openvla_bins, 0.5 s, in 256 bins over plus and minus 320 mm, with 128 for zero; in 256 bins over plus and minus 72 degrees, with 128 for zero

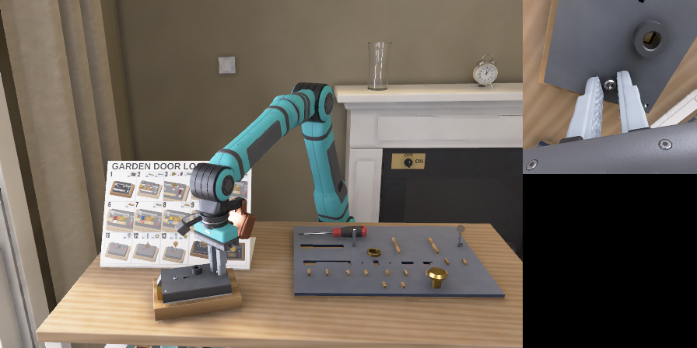R -105 230 1186, 3 94 33, -72 -21 67, 16. Camera 681, -3 -94 -33

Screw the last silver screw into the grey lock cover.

128 128 128 129 157 138 0
